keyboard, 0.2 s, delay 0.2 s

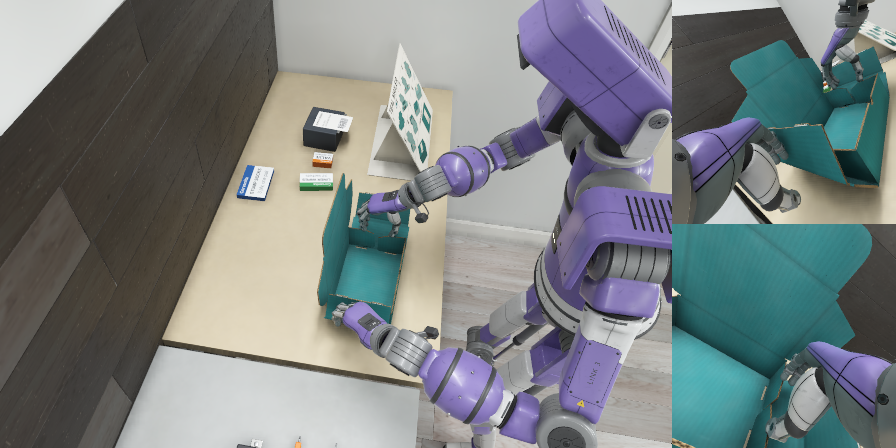R 126 1061 894, -4 100 1, -95 -4 31, 57, tips 15 11 124, 21 83 125, 4 83 125, -12 84 122. L 59 1050 595, -20 95 25, 59 32 -74, 47, tips 15 -16 125, 20 -77 126, 4 -78 125, -12 -79 122. Base. Camera 1147, 1 76 65, 100 -1 0

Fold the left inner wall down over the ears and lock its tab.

R> z2 index -1 0 0 L> r2 w14 k1 e8 j1 x1
